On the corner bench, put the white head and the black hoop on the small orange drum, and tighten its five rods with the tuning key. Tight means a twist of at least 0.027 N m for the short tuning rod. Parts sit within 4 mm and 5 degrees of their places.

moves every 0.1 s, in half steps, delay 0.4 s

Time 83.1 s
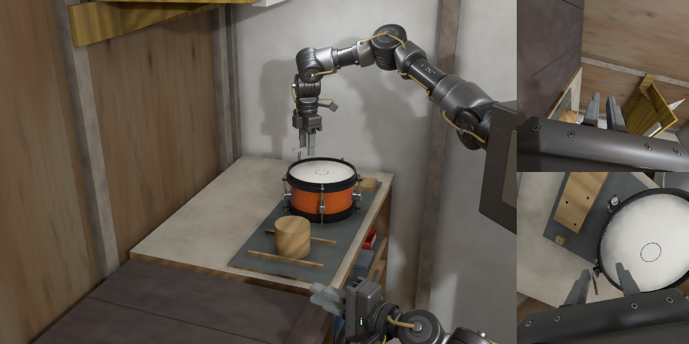C524 R536665673500600500541501409046e594579653 L525659474422502562499400501014e632672399

R465500529500472500500
R480500547500470502500
R505500554500470502500
R529500549500472500500
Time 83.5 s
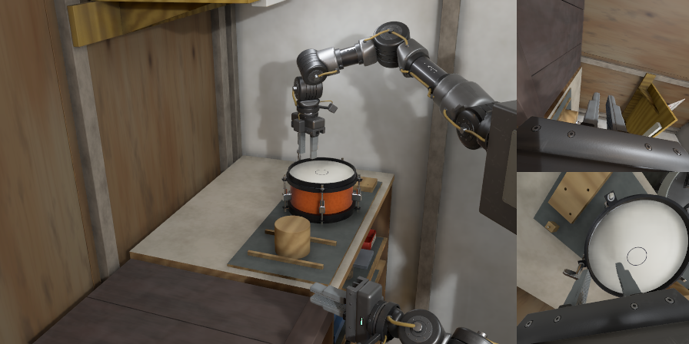C524 R534665665500600501559501419046e593577652 L525659474422502562499400501014e632672399

R546498530500472500500
R553500507500472500500
R548500480500470500500
R532500464500470500500
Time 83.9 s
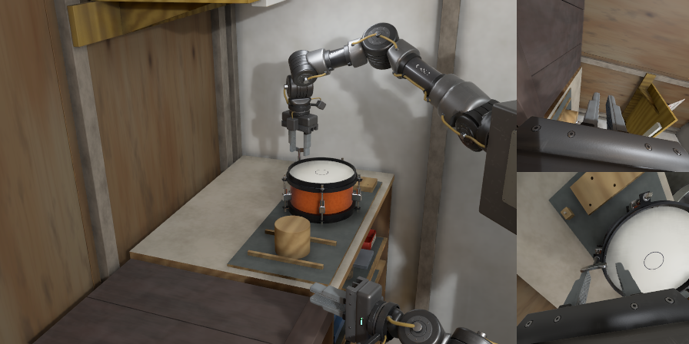C524 R530665673500600500575500434046e586578648 L525659474422502562498400501014e632672399

R505500459500472500500
R481500464500472500500
R461500481500472498500
R452500502500470500500
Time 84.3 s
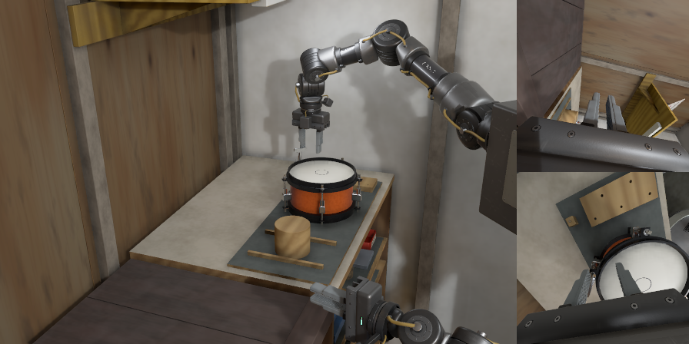C524 R539665676500600500587500450046e595576653 L525659474422502562499400501014e632672399

R459500527500470500500
R474500546500470500500
R499500555500472500500
R521500552500472502500
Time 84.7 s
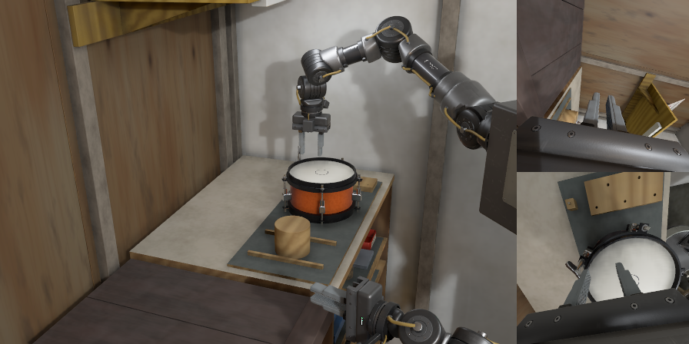C524 R537665669500600500595500469046e594574651 L525659474422502562499400501014e632672399

R541498535500472502500
R550498514500470500500
R545500486500470500500
R530500466500472500500
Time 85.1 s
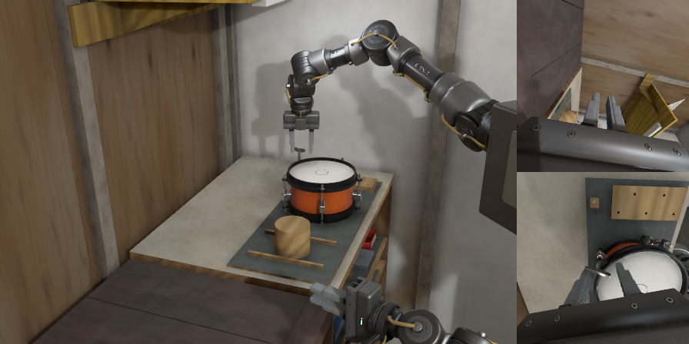C524 R532666677500600500599500489046e586575647 L525659474422502562498400501014e632672399

R503500459502472500500
R481498462502472500500
R461500479500472500500
R449500498500470500500
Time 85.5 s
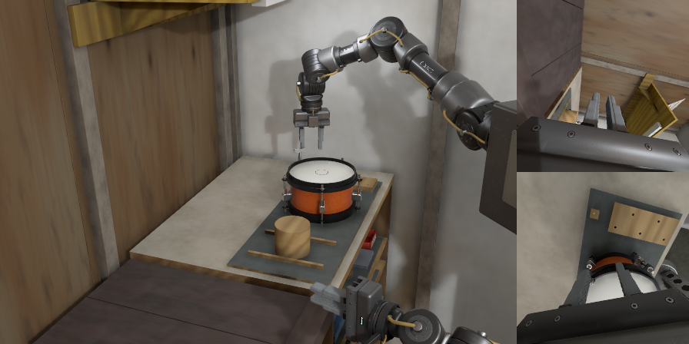C524 R540666680500600499599500510046e594573650 L525659474422502562499400501014e632672399

R453502524500470500500
R465500543500470500500
R491500554500472500500
R513500551500472500500
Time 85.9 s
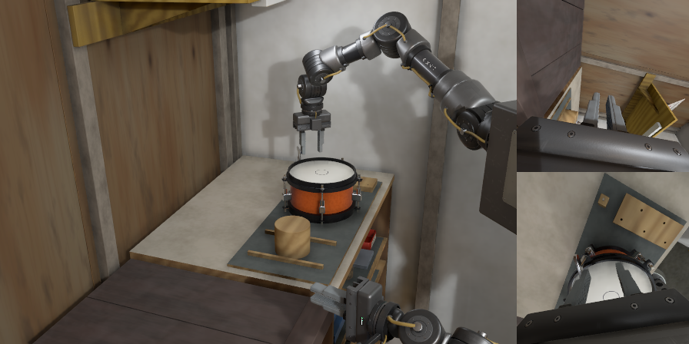C524 R538665673499600500595500530046e593571649 L525659474422502562499400501014e632672399

R535500536500472500500
R544498514500472502500
R541498489500472502500
R528498470500470500500
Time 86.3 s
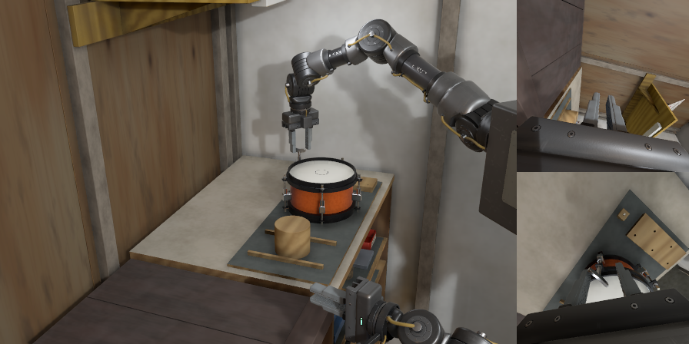C524 R531666680500600500587500549046e583574645 L525659474422502562498400501014e632672399

R505500459500470498500
R480500456500472500500
R456500471500472500500
R450500490500472500500
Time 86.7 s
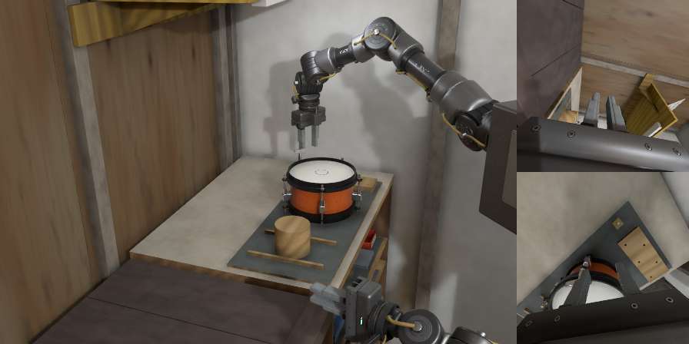C524 R538666684499600500575501566046e589572647 L525659474422502562499400501014e632672399

R466502500500482500500
R486500500
hold
hold
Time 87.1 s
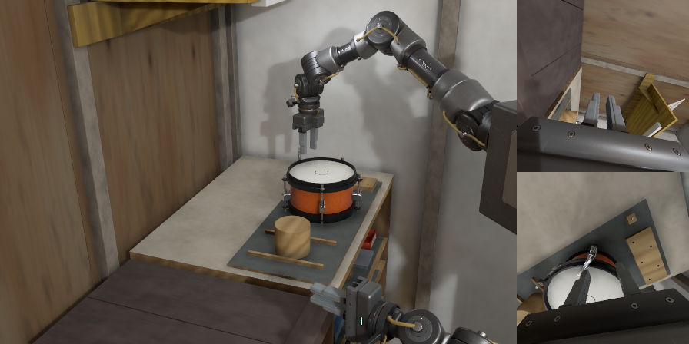C524 R535666677500600500560500580046e588569645 L525659474422502562499400501014e632672399

hold
hold
R484502520500488500500
R475500540500476500500
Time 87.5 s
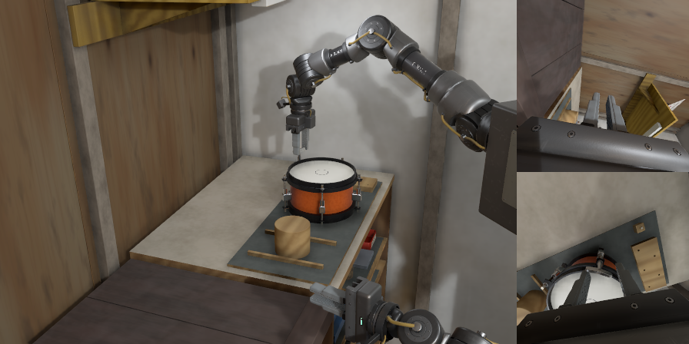C524 R531666677500600500553500585046e583570642 L525659474422502562499400501014e632672399

R483500553500470500500
R504502550500472500500
R529502537500472500500
R542498515500470500500
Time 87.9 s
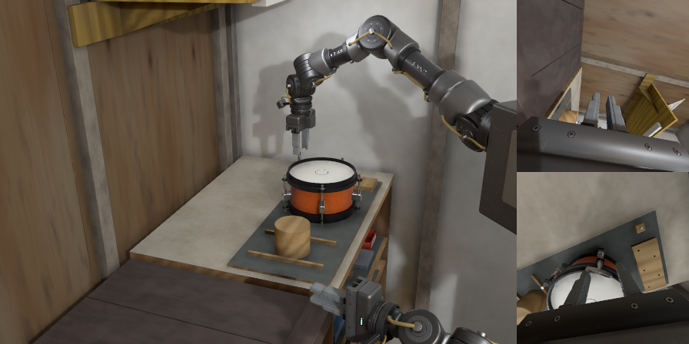C524 R530666678500600500551501586046e582571642 L525659474422502562499400501014e632672399

R541496487500470502500
R533498472502474502500
R533500474502484500500
R536500483
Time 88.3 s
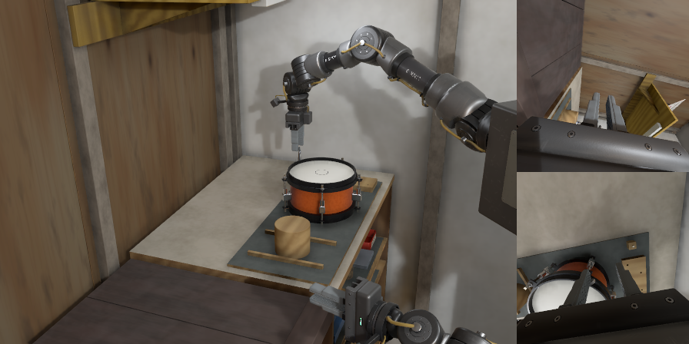C524 R530666687500600499533501595046e579576642 L524659474422502562498400501014e632672399

R519498475
R493498461498500500490
R458498459
R438496472500500500484
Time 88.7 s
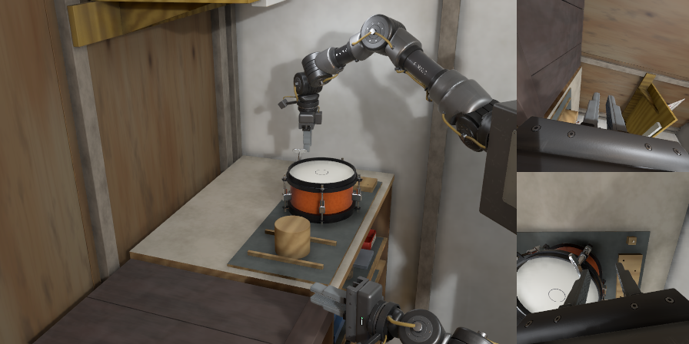C524 R537666684500600500516500599046e586569643 L525659474422502562499400501014e632672399

R448498489
R471500498500500500470
hold
hold
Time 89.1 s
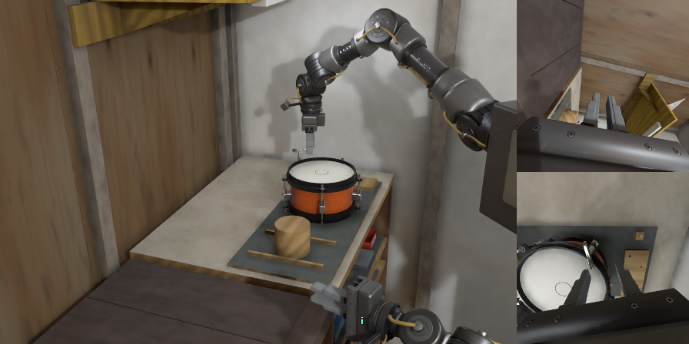C524 R537666677499600499515501599044e587566642 L525659474422502562499400501014e632672399

R502498500500500500500
R502498500500508500500
R502498500500546500500
R500500500500588500500
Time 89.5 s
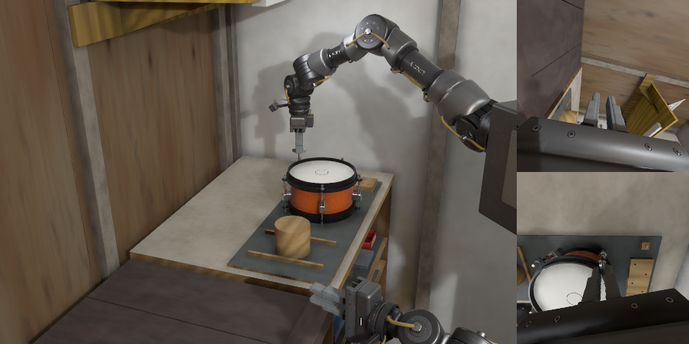C524 R529666676500600500515500599004e581568640 L525659474422502562498400501014e632672399

R500500500500612498500
R500500500500614498500
R500500500500596500500
R502500500500572502500
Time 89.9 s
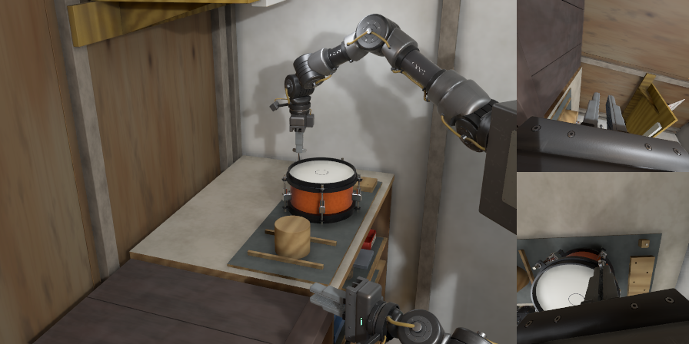C524 R529665676499600500527500596004e582569640 L525659474422502562498400501014e632672399

R502498500500538502500
R500498500500514500500
hold
R500500500
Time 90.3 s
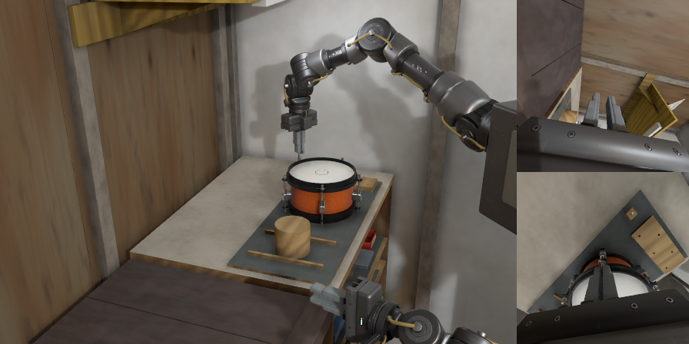C524 R529666676500600500585500552004e583573644 L525659474422502562498400501014e632672399

hold
R500500500500514500509
R500500500500542500500
R500500500500550500500
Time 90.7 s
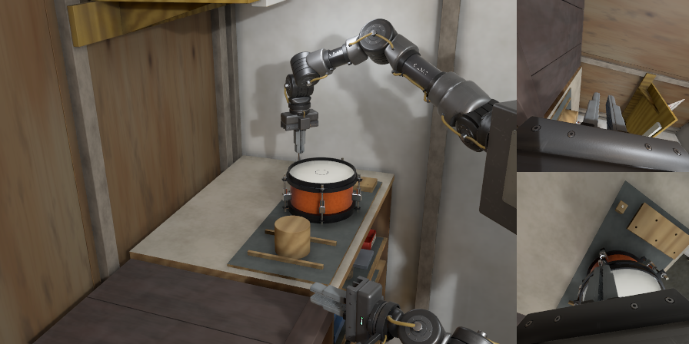C524 R529666676500600500593500536004e584574645 L525659474422502562499400501014e632672399

R500500500500530500500
hold
hold
hold
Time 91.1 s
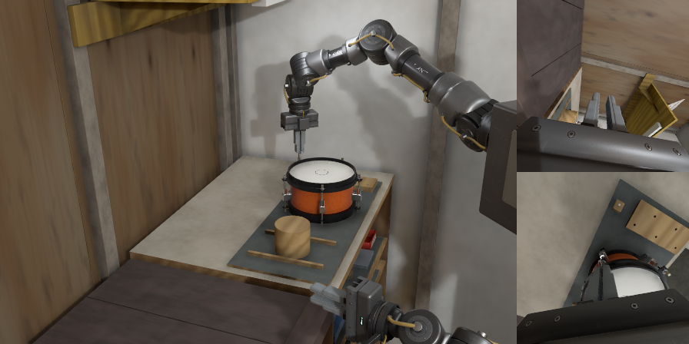C524 R529666676500600500597500524004e584575645 L525659474422502562499400501014e632672399

hold
R500498500500528500500
R500498500500554500500
R500498500500544500500
R500500500500518500500
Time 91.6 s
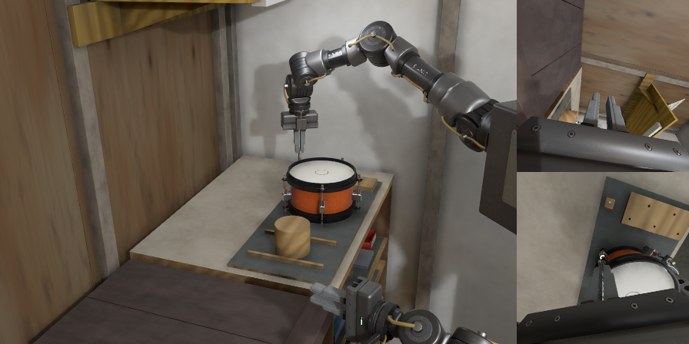C524 R529666676500600500599500511004e584576646 L525659474422502562499400501014e632672399

hold
hold
hold
R502500500500528502500
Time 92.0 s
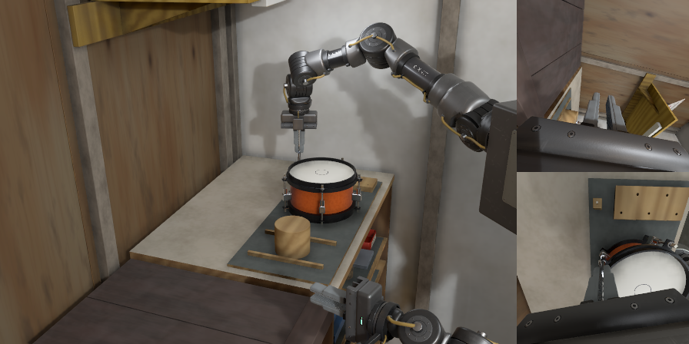C524 R529665676500600500599500486004e584577647 L525659474422502562499400501014e632672399

R502500500500552502500
R500500500500544500500
R500498500
hold
hold
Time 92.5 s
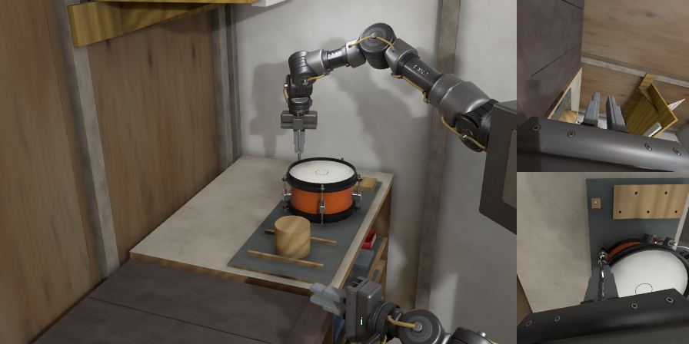C524 R529666676500600500598500479004e585578647 L525659474422502562499400501014e632672399

hold
R500500500500528500500
R500500500500554500500
R500500500500544500500
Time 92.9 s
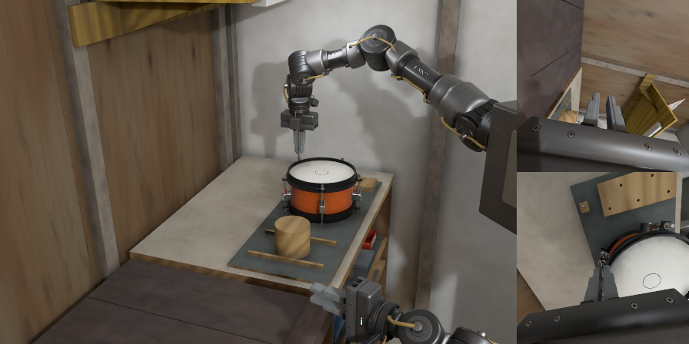C524 R529666676500600500592500460004e585579648 L525659474422502562498400501014e632672399

R500500500500518500500
hold
hold
R500500500500530500500
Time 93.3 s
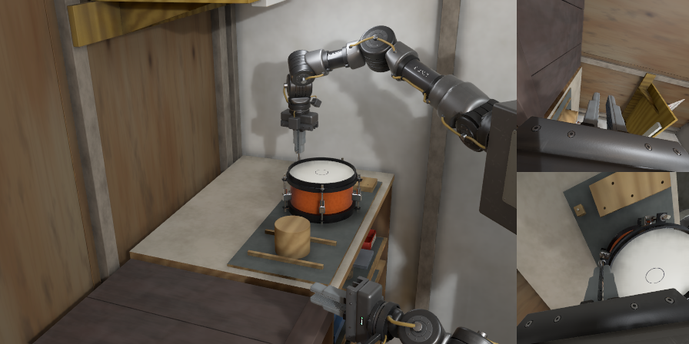C524 R529665676500600500583500444004e585580648 L525659474422502562499400501014e632672399

R500500500500554500500
R500500500500544500500
R500500500500518502500
hold
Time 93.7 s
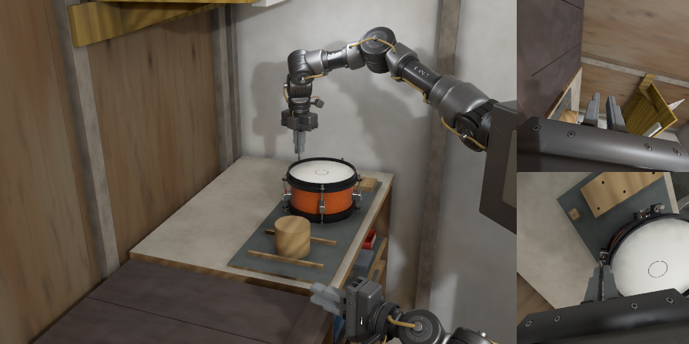C524 R529665676500600500578500438004e585580649 L525659474422502562499400501014e632672399

hold
hold
R500500500500528500500
R500500500500554500500e498498498
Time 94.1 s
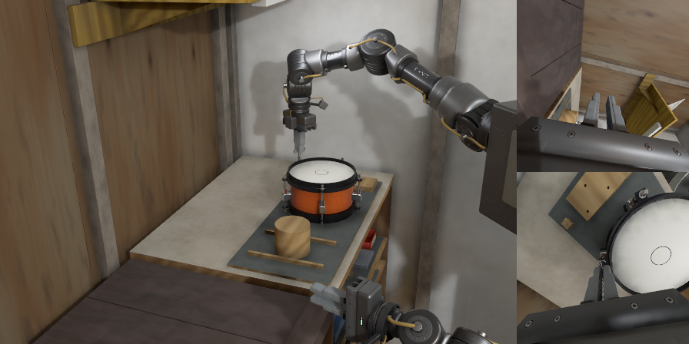C524 R529665676500600500559500420004e585582649 L525659474422502562499400501014e632672399

R500500500500544500509
R500500500500520500509
hold
R500500500500502500509
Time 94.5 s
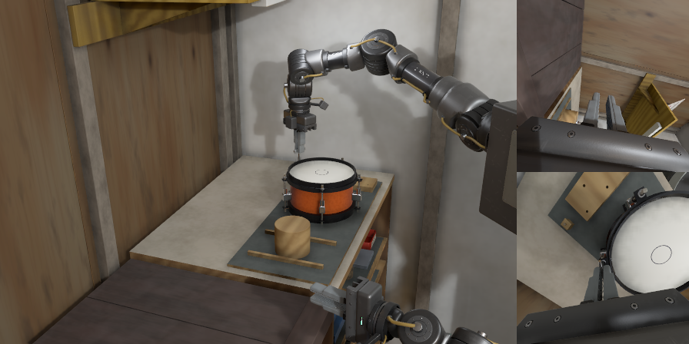C524 R529665676500600500554501416005e585582650 L525659474422502562499400501014e632672399

hold
hold
hold
R500500500500466500507
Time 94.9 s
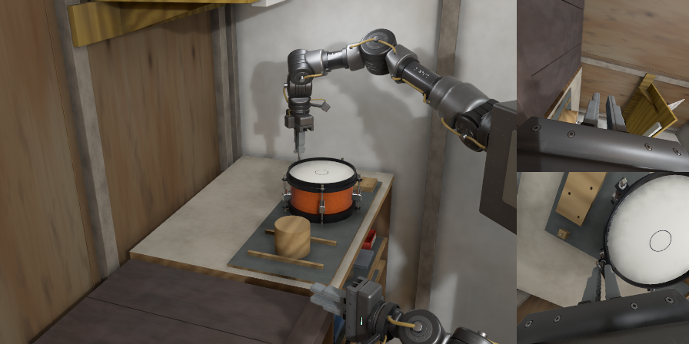C524 R529665676500600500537500407009e585582649 L525659474422502562499400501014e632672399

R500500500500438500500
R500500500500450500507
R500500500500480500507
R500498500500496500507
R500498500500500500500
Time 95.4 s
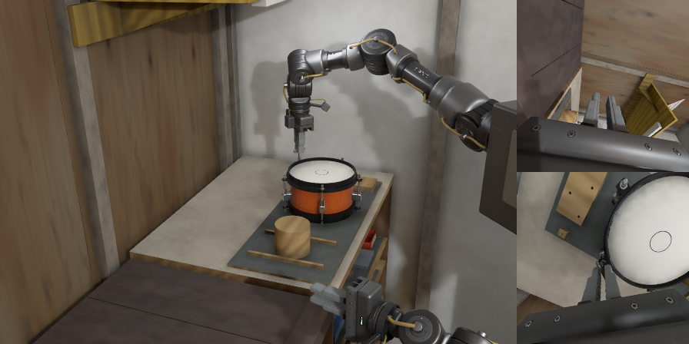C524 R529666676500600500544500410008e585581649 L525659474422502562499400501014e632672399

R500500500500500500507
hold
hold
hold
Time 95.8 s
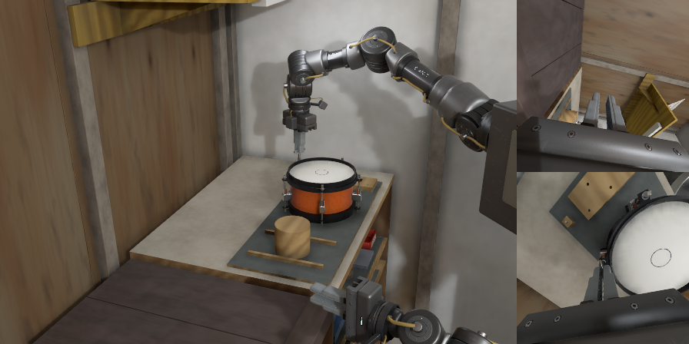C524 R529666676500600500563500422004e585580649 L525659474422502562499400501014e632672399

R500492500500498500490
R500484500
R500474500500498500500
R502468498
R504468487500494500500
R508470471500488500500
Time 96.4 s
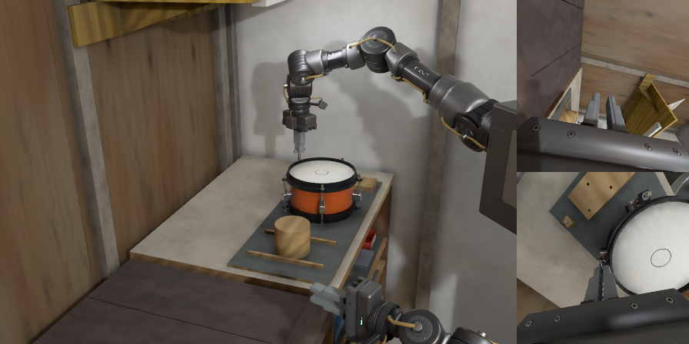C524 R529665676500600500563500423004e585580648 L525659474422502562499400501014e632672399

R515474444500482500500
R520476421500476500500
R526484402500470500500e543470508
R528492389500466500500
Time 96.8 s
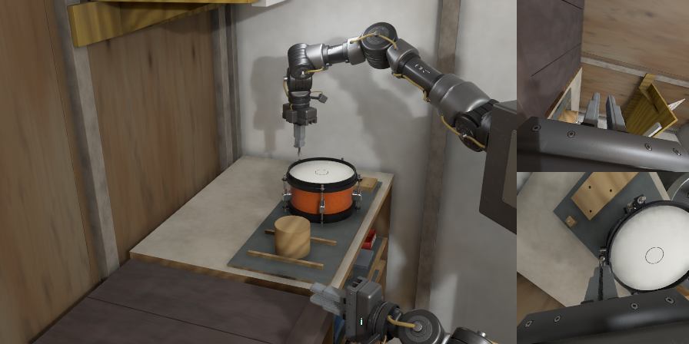C524 R530660675500600500565500424004e585576647 L525659474422502562499400501014e632672399

R529498383500466500500
R529500383498466498500
R528502386498466498500
R526502392498470498500
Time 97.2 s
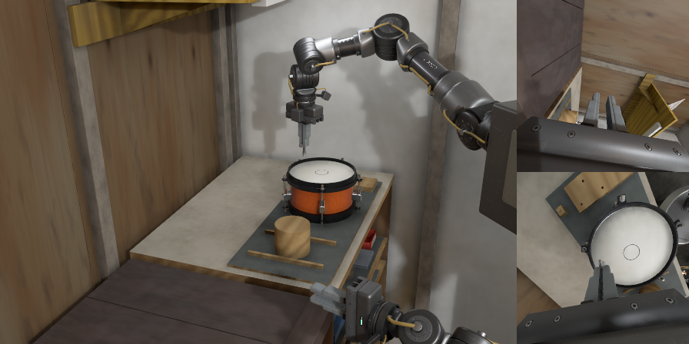C524 R533655661500600501577501436004e593571649 L525659474422502562499400501014e632672399

R522504406498476500500
R517508431498484500500
R511510458
R506510481
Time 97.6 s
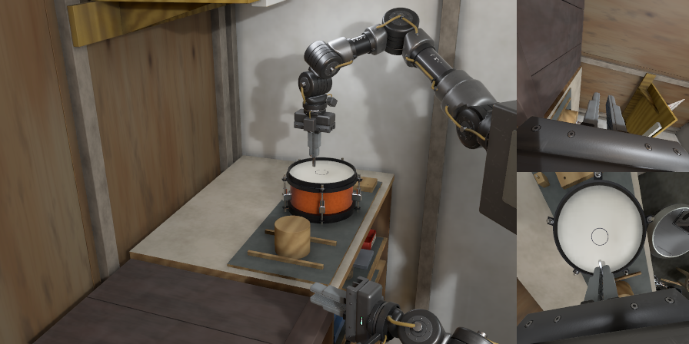C524 R539655637500600501590501456004e597568649 L525659474422502562499400501014e632672399

R501506494
hold
hold
hold
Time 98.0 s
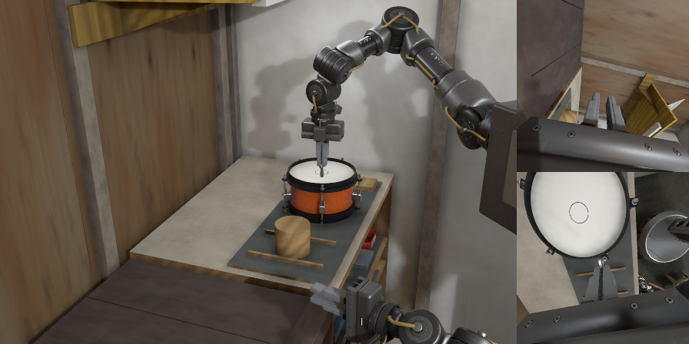C524 R543656622500600501595501467004e596567648 L525659474422502562499400501014e632672399

hold
R500514500
R500526500
R500528498500498498500
R500518500
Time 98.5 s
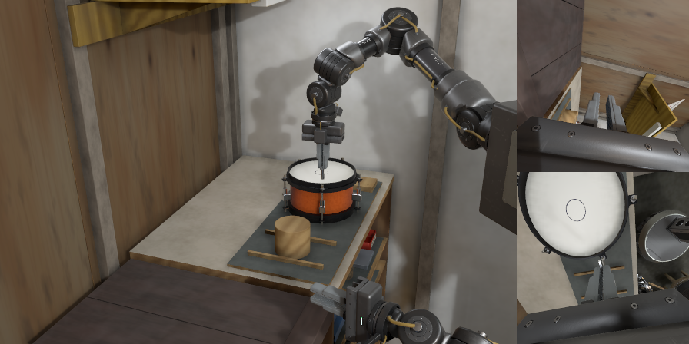C524 R543657622500600500594500467004e595567648 L525659474422502562499400501014e632672399

R500512500500500500500
R502510500
hold
hold
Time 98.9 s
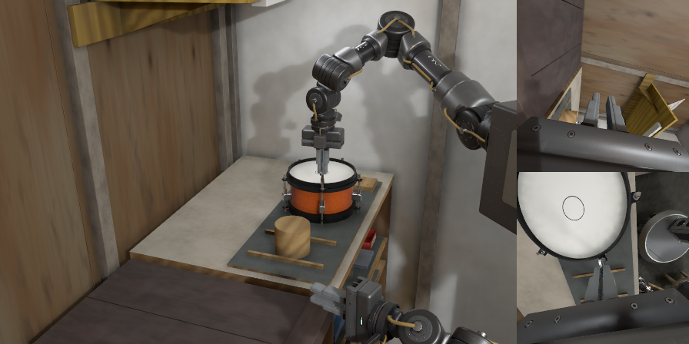C524 R543662622500600500595499468004e594570649 L525659474422502562498400501014e632672399

hold
hold
R500504500
R500508500500500500540
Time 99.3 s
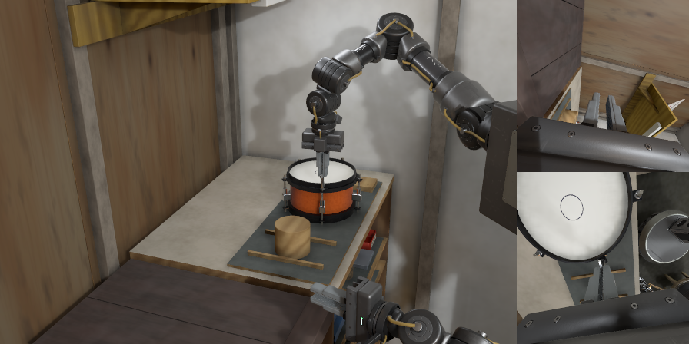C524 R543663622500600500595500468004e593571649 L525659474422502562499400501014e632672399

R500508500500500500540
R500502500500500500537
hold
hold
hold
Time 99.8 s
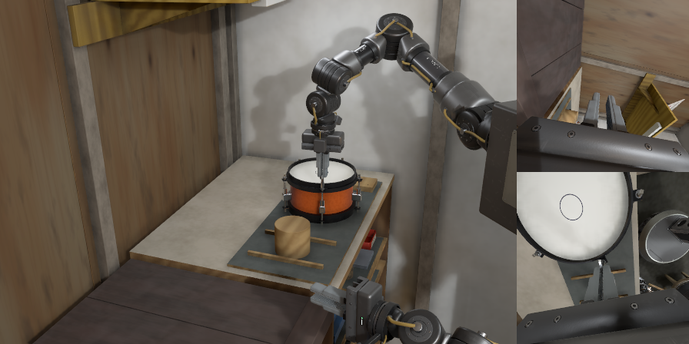C524 R543664622500600500595500468009e593572649 L525659474422502562499400501014e632672399

R496500499
R478502487500496500500
R459502477500494500500
R448502485500494500500
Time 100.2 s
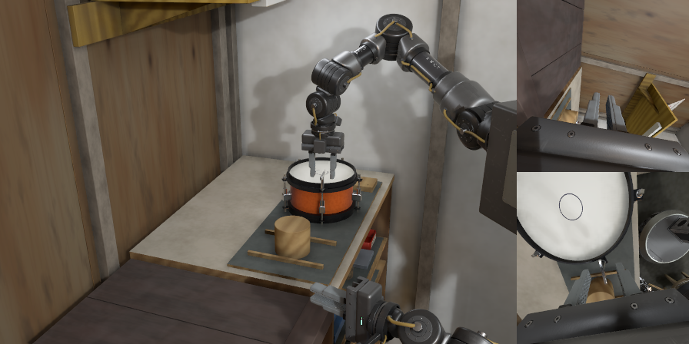C524 R543664622500600500595500468046e593572649 L525659474422502562499400501014e632672399

R450502502500494500500
R463500527500492502500
R482500545500492502500
R508498547500492502500
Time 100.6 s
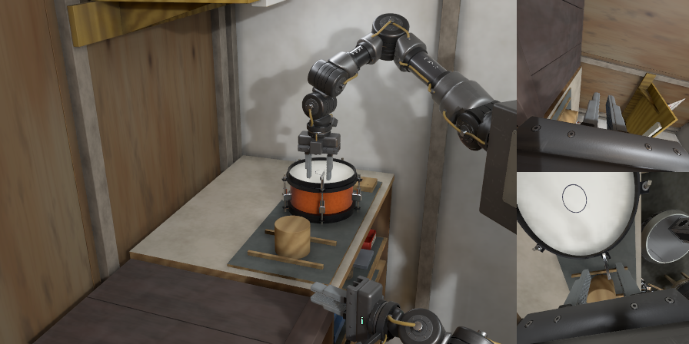C524 R539665619500600500595500470046e589571646 L525659474422502562499400501014e632672399

R529500539500494500500
R544500514500494500500
R547500492500492500500
R539500471502492500500
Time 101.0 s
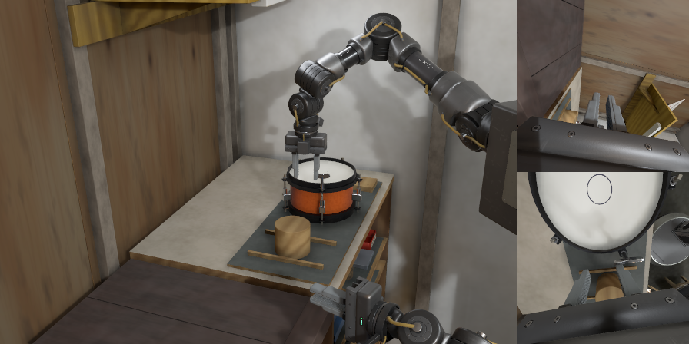C524 R531665623500600500597500475046e585570643 L525659474422502562498400501014e632672399

R523500457502492500500
R496500450500494500500
R474500457500494498500
R457500477500492498500
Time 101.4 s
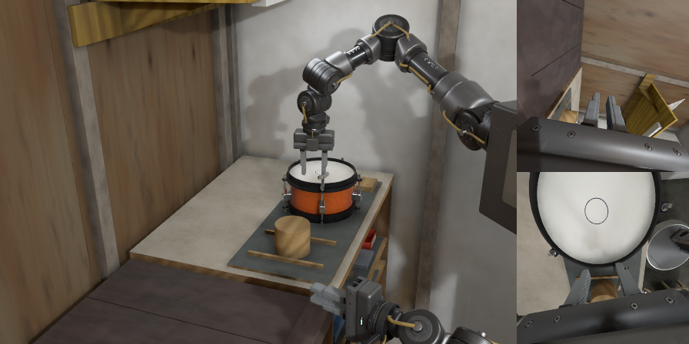C524 R538665627500600500598500479046e592572649 L525659474422502562499400501014e632672399

R449500498500492500500
R459500524498492500500
R477500539498492502500
R504500546500494502500
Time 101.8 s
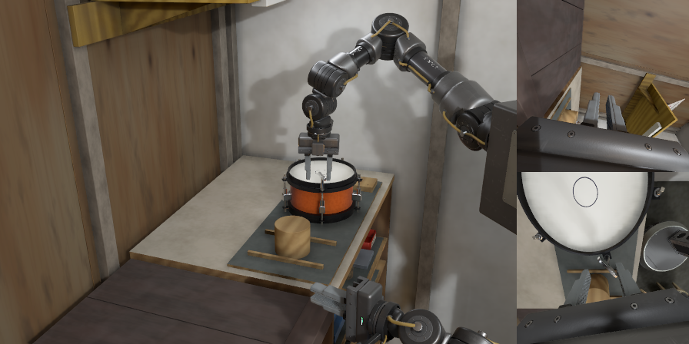C524 R539665619500600500599500484046e588570646 L525659474422502562499400501014e632672399

R525500541500494502500
R543500521500492500500
R548500498500492500500
R541500475502492500500
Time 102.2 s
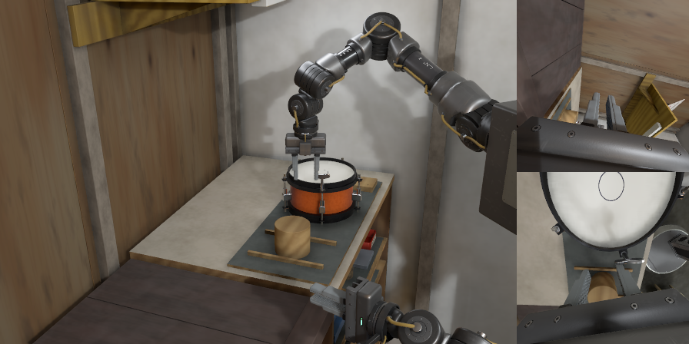C524 R531665622500600500600500490046e584570643 L525659474422502562498400501014e632672399

R527500458502494500500
R502500451500494498500
R478500454500492498500
R458500473500492500500
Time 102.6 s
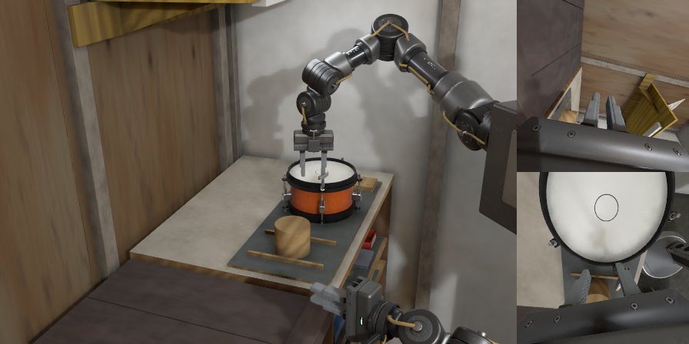C524 R538665627500600500600500495046e591572648 L525659474422502562499400501014e632672399

R451500494500492500500
R458500520498494500500
R473500538498494500500
R498500545500492500500
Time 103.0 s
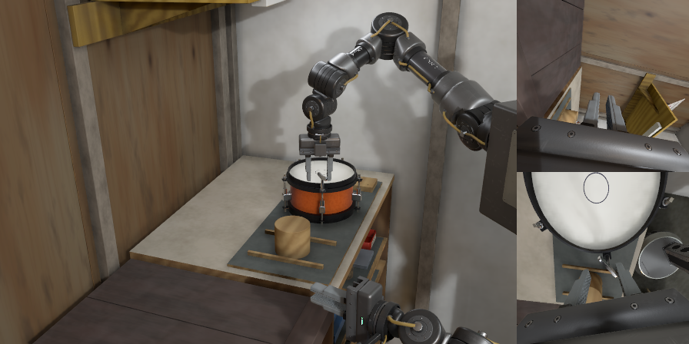C524 R539665618500600500600500500046e588570645 L525659474422502562499400501014e632672399

R522500542500492502500
R542500525500492502500
R549500504500494500500
R544498478502492500500
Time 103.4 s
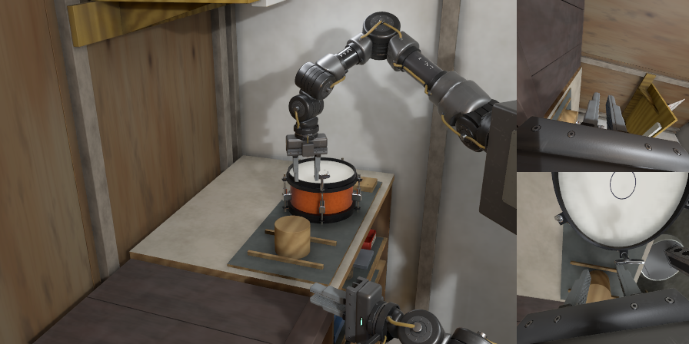C524 R531665620500600500600500505046e583569642 L525659474422502562498400501014e632672399

R531498462502492500500
R506500451500492500500
R484500452500494498500
R464502468500494498500
